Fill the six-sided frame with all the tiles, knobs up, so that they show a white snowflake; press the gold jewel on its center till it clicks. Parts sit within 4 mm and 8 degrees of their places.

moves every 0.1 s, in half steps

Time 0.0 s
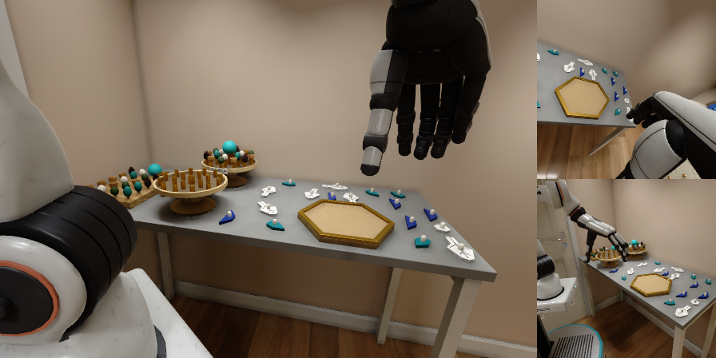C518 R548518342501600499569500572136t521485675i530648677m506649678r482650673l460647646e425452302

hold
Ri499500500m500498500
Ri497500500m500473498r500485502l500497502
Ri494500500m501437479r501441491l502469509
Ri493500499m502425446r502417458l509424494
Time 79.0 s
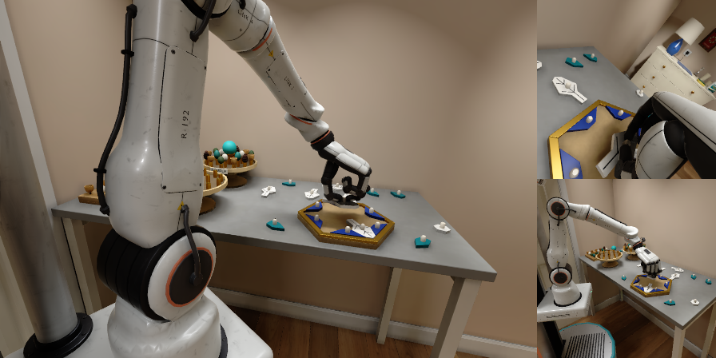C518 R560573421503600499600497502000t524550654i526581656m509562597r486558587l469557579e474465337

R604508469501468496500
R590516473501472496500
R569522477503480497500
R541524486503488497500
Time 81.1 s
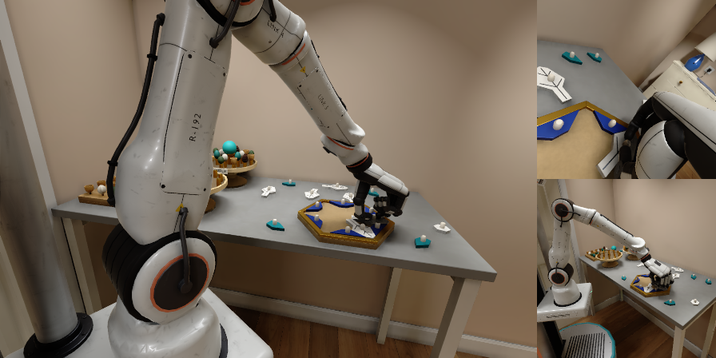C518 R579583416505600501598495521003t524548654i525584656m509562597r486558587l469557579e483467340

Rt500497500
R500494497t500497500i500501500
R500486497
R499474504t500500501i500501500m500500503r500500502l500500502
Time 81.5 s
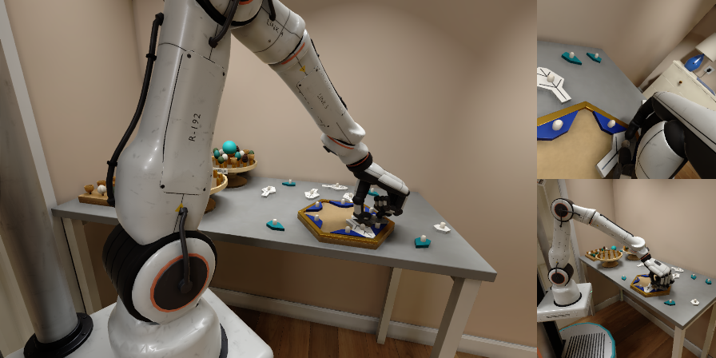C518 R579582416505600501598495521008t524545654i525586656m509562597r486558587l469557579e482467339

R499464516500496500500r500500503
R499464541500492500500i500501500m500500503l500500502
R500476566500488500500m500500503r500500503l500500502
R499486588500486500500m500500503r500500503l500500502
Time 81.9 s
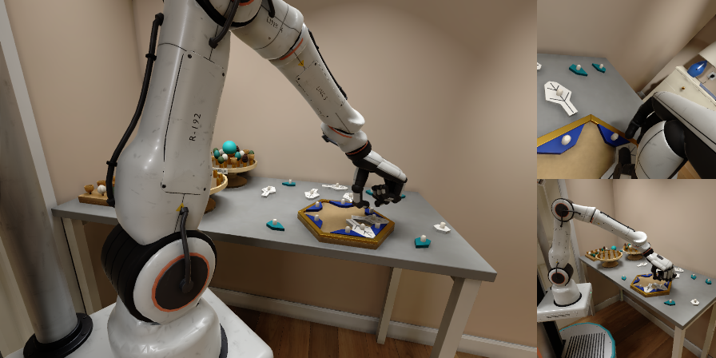C518 R579576425505600502596495526008t524545655i525587657m509561601r486558590l469557581e483467341

R499492596500484500500m499500503r500500503l501500502
R499496599500482500500m499500503r500499502
R501500600501482501500r500499502l501499501
R499502599503482500500l500499501
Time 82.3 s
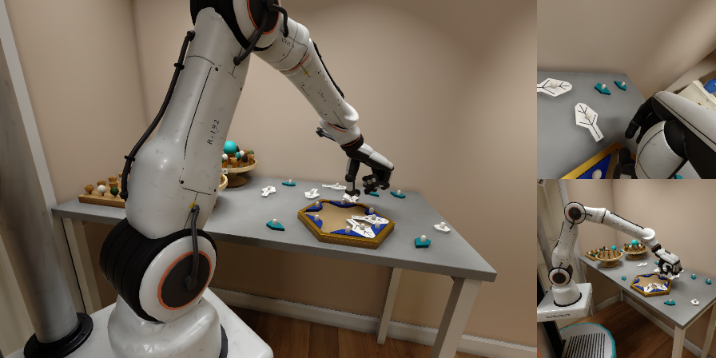C518 R579575446504600501593496538008t524545655i525587657m508561605r486557593l470556583e489472353

R499506596503482500500l500499501
R499512585503486500500
R500518569503488500500
R501520545503492500500
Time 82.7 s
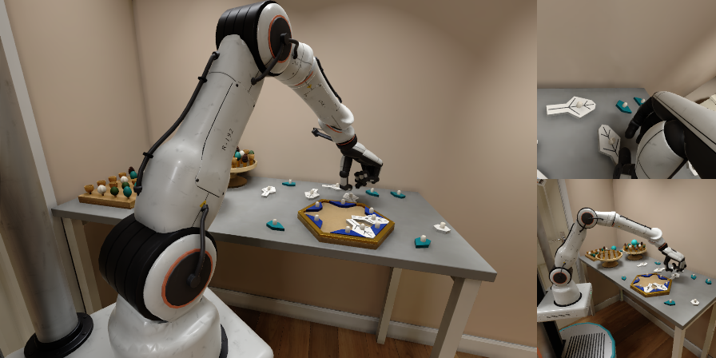C518 R579578465503600500588497548008t524545655i525587657m508561605r486557594l469555584e494479364

R501518523504496498500
R502512507
hold
hold
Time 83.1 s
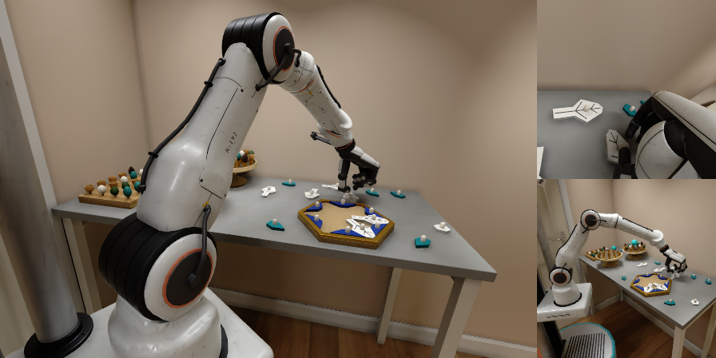C518 R579581468504600502587496549008t524545655i525587657m508561605r486557594l469555584e495481366

R500498497500500500500
hold
hold
R500502497
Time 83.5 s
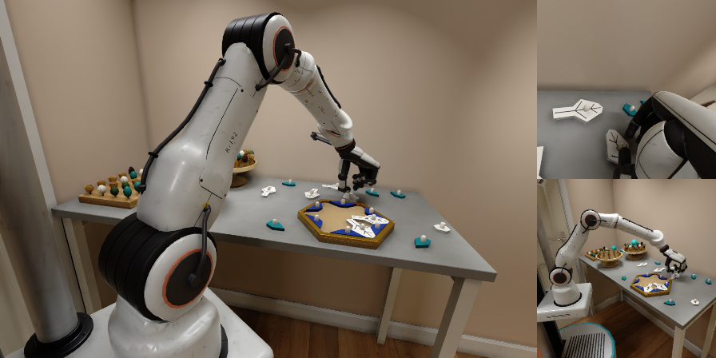C518 R579581468504600502587496549008t524545655i525587657m508561605r486557594l469555584e496481366

R500510497
R500518497
R499522499t501501500
R499520499t500505499i500495500
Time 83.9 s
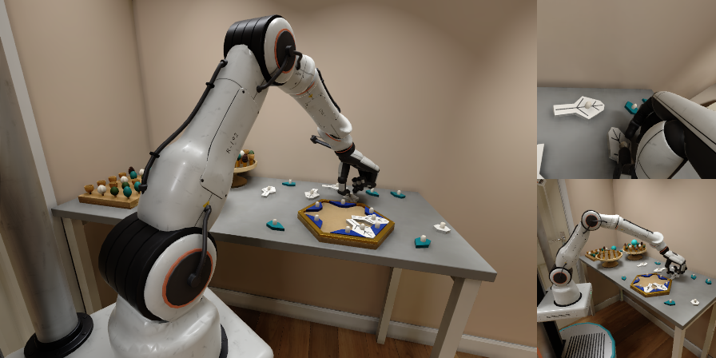C518 R579585468504600502587496549007t524546655i525587657m508561605r486557594l469555584e496482367

R500516497
R500510497t500504500i500495500
Rt500503500i500495500
Rt500497500i500495500
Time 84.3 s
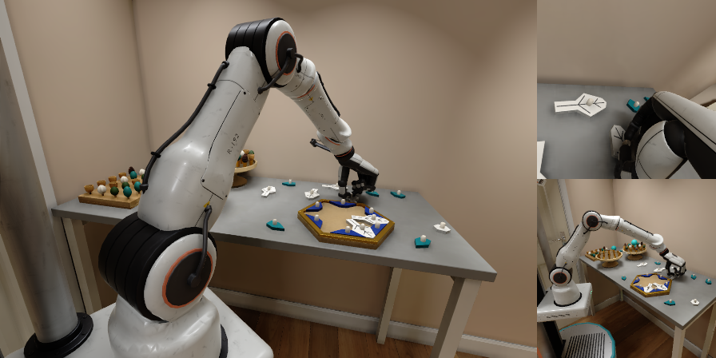C518 R579587468504600502587496549000t524550655i526581657m509561605r486557594l469555584e497482368

Rt500499500i500499500
Rt500502499i500499499m500501499r500500498l501500499
Rm500500496r500500496l501501497
Ri500498499m500500496r500500496l501501496
Rm500500496r500500496l500501497
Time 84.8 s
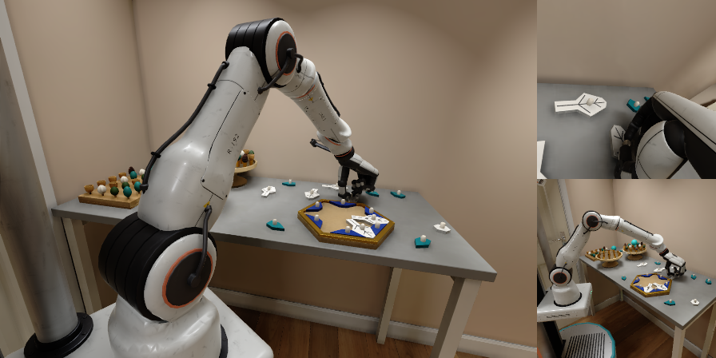C518 R579587468504600502587496549000t524550654i526581656m509561601r486557590l470556581e497482368

Rm500501496r500501497l500501497
R499494499r499501497
R499486499
R500472497
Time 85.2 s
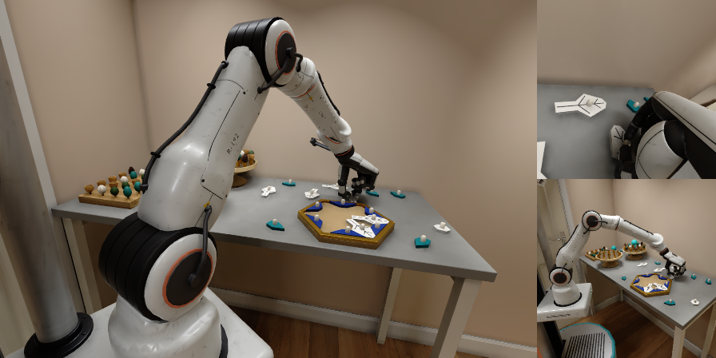C518 R579586468504600502587496549000t524550654i526581656m509562597r486558587l470557578e496482367

R498456496
R494442492500496500500
R485432483500492500500
R469444462500486500500
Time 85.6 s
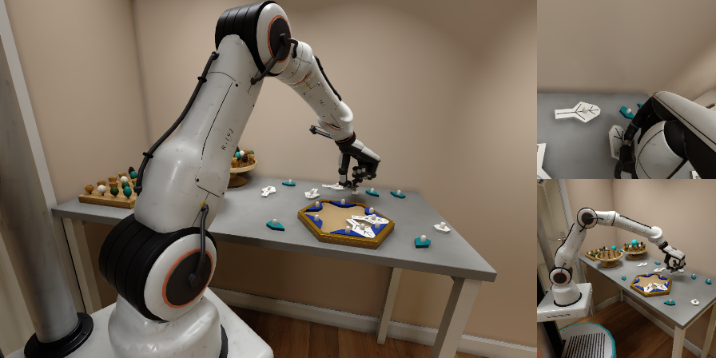C518 R577574466504600502585495553000t524550654i526581656m509562597r486558587l469557578e493478363

R449472437500476500500
R436494425501470501500
R433500422500468503500
R436500422500468503500
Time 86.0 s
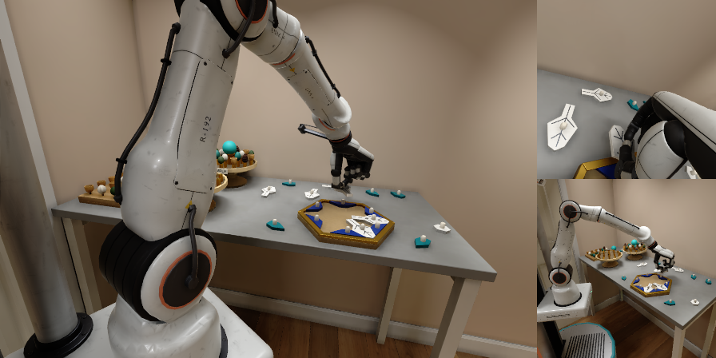C518 R563572450504600503571495570000t524550654i526581656m509562597r486558587l469557578e484469347

R438502426500470503500
R451512439500476503500
R465528458499484504500
R483534478497492503500
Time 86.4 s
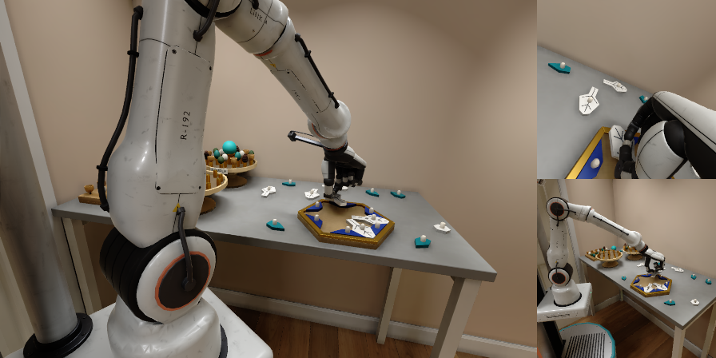C518 R554576439503600504560495580000t524550654i526581656m509562597r486558587l469557578e477465337

R494530492499496501500
R497518497
hold
hold
hold
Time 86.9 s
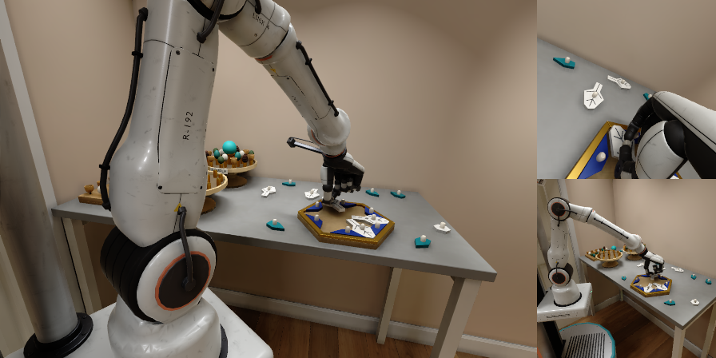C518 R554579439503600503559496581000t524550654i526581656m509562597r486558587l469557578e478466337

hold
R501502499499504501500
R501506499
R500510500500502500500
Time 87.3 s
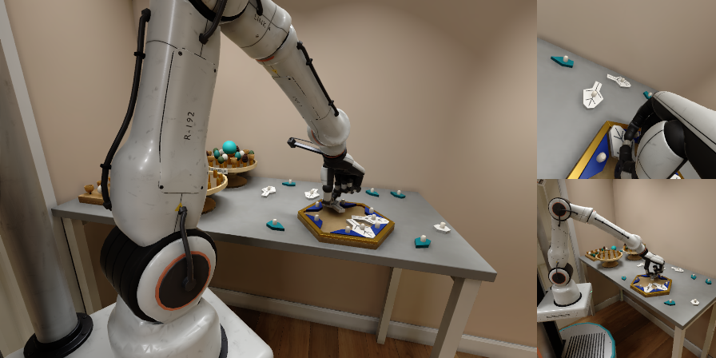C518 R554580439502600503560497580000t524550654i526581656m509562597r486558587l469557578e479466338

R499512499
R499512501
R499510504r500501499
R499506501t500501500i500499500r500501500
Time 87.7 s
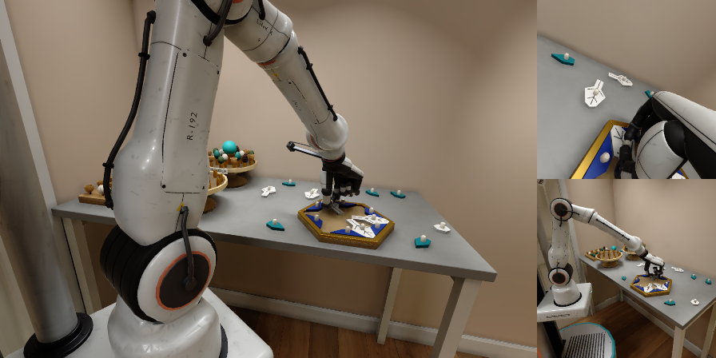C518 R554583440502600503560497580000t524550654i526581656m509562597r486558586l469557578e480466340

R499504499t500499500i500501500r500499500
Rt500498500i500502500r500499500
Rt500498500i500502500
Rt500497500i499503500
Rt500496500i499504500
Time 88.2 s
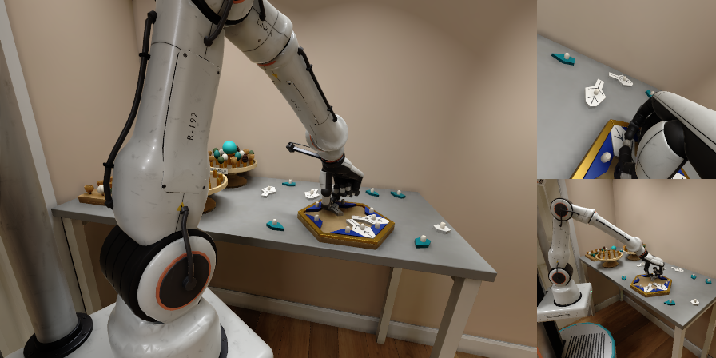C518 R554583440502600503560496580004t524548654i525584656m509562597r486557587l469557578e480466340

hold
R501492499t500497500
R501484499t500498501
R494470503t501500500i500501500m500500502r500500502l500500502
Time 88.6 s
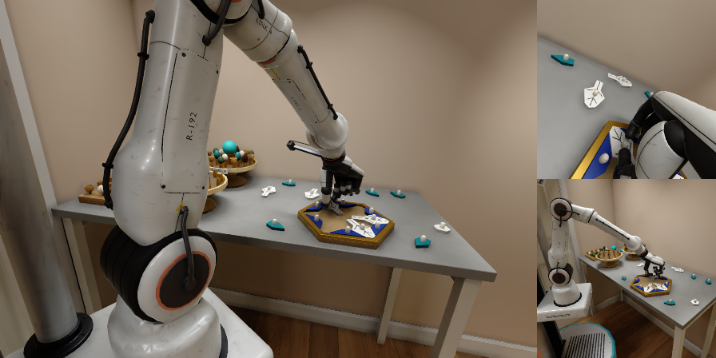C518 R554581440502600503560496580009t524544655i525586656m509562597r486557587l469557578e479466339

R485460510t501502500m500499504r500500503l500499503
R464462526t500502500m500499505r500501504l501498504
R442476544m500499504r500500503l501499504
R428490555m500500503r500500503
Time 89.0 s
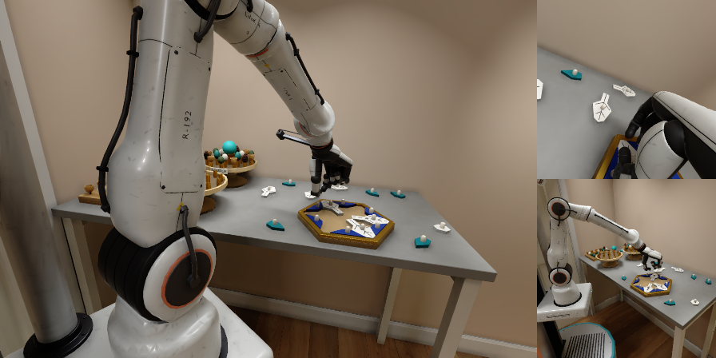C518 R544575447502600503561496580007t524546654i525587656m509561603r486557592l470555583e476465338

R421496563m500501503r500500503
R418498565r500500502
R415500566
R415498566
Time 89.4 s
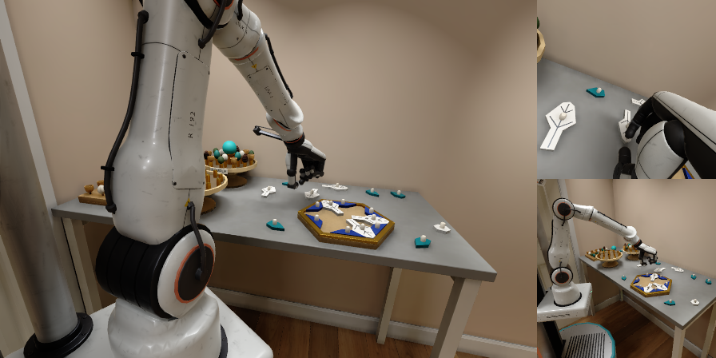C518 R526575462503600503560496580007t524546655i525587656m509562605r486557594l470556584e474466343

R418500563
R419500561
R419502561
R429508554
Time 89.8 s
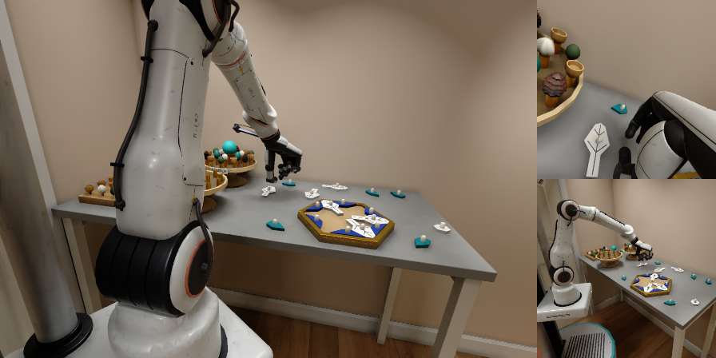C518 R508576475503600503560496580007t524546655i525587656m509562605r486557594l470556584e472468351

R447520541
R468524525503500500500
R485522510
R494514500501500501500
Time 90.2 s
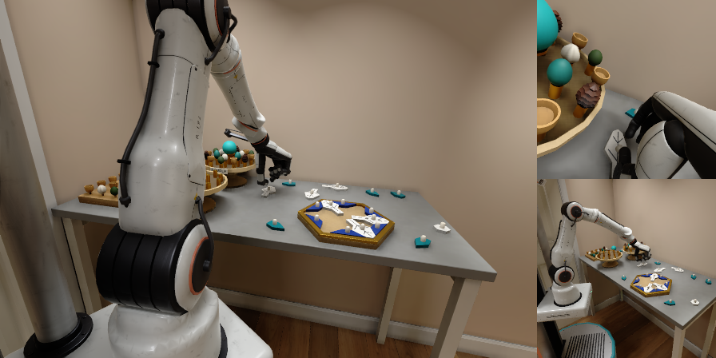C518 R502581480503600503561496580007t524546655i525587656m509562605r486557594l470556584e471471357

hold
hold
hold
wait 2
R503496497
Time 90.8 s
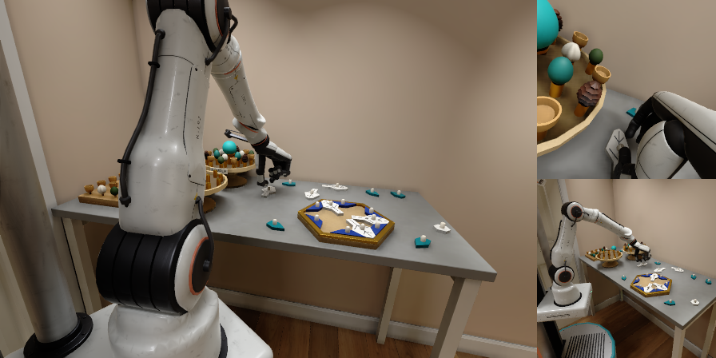C518 R502581480502600503560496580007t524546655i525587656m509562605r486557594l470556584e471471357

hold
hold
hold
R499506499
R499516499
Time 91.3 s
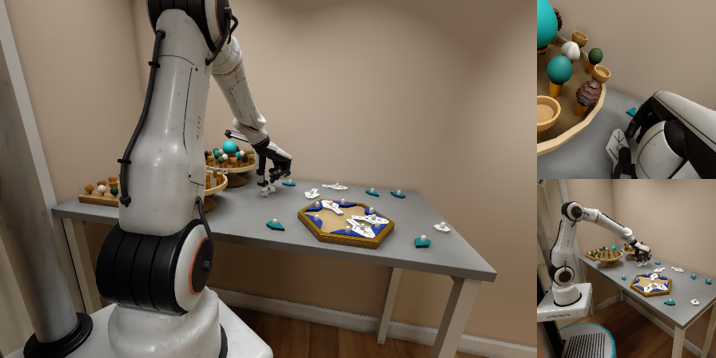C518 R502582480502600503560496580007t524546655i525587656m509562605r486557594l470556584e471471357

R499524499
R500522497t500503500i500498500
R500518497t500505500i500496500
R500512497i500496500
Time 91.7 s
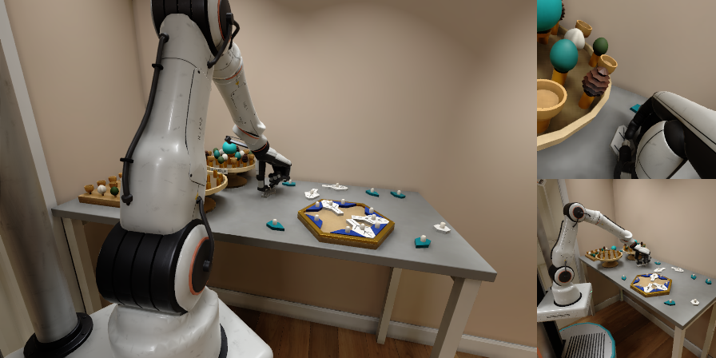C518 R502587480502600503560496580002t524550655i525585656m509562605r486557594l470556584e471472360

R500506497t500503500i500495500
Rt500503500i500495500
Rt500498500i500499500
Rt500500499i500499499m500500499r500500499l500500499
Rm500500496r500500496l500500497
Rt500502499i500498499m500500495r500500496l501500496
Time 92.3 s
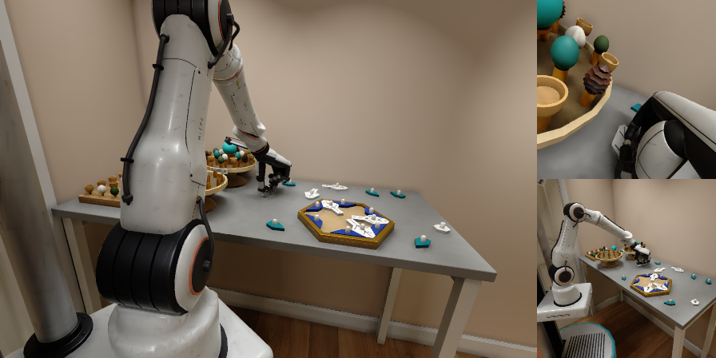C518 R502587480502600503560496580000t524550654i526582656m509562602r486557591l469556582e471472360

Rm500500495r500500496l501501496
Rm500500496r500501497
Rr500501497l500501498
R500488497
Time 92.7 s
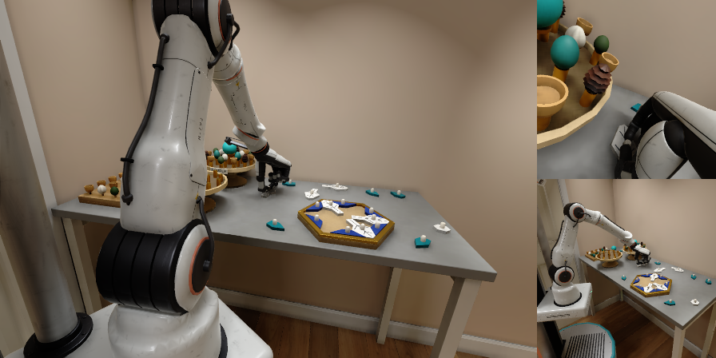C518 R502587480502600503560496580000t524551654i526582656m509562597r486558587l470557578e471472360

R500476497
R504456496500498500500
R507444490500492500500
R515442478500482500500
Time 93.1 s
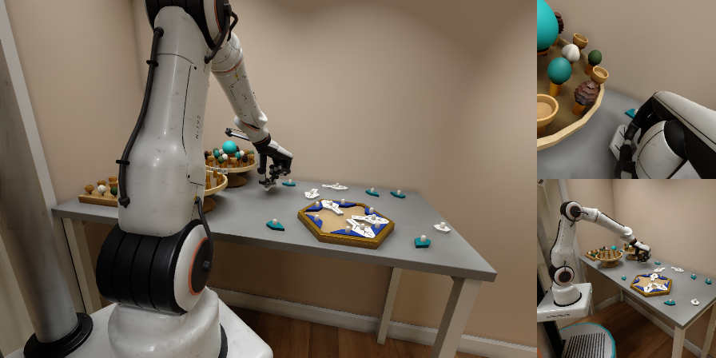C518 R503578479502600503557496582000t524551654i526582656m509562597r486558587l470557578e471470356

R522452466500474500500
R525468463501470501500
R523482464500470503500
R523492467499472501500
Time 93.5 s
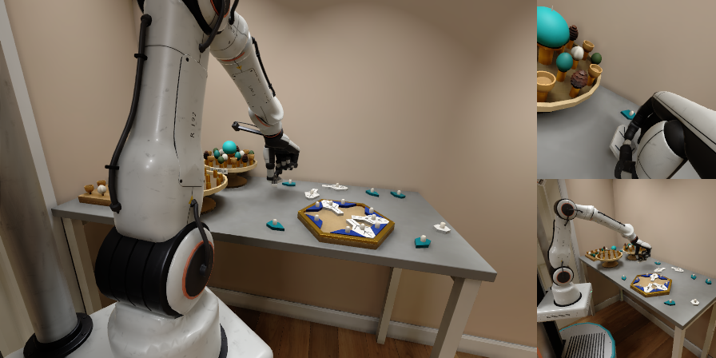C518 R508572472502600504538496592000t524551654i526582656m509562597r486558587l470557578e472467346

R522494468501474501500
R520498467501474501500
R522498468500474500500
R523500467499472501500
